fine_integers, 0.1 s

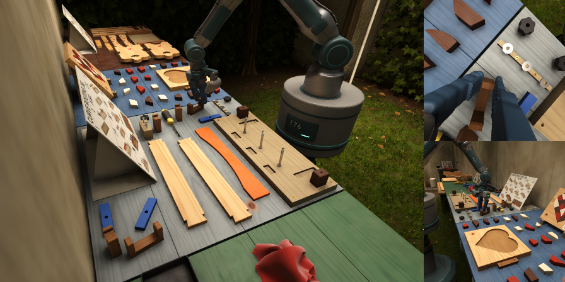R 343 -408 46, -24 -1 -97, -5 100 0, 23. Base. Camera 1156 344 597, -62 -53 -58, -66 75 3
34255,-40776,4575,735,-28936,117,2254,0,0,0

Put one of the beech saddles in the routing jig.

34206,-40760,5614,733,-28950,135,2,6,-2,0
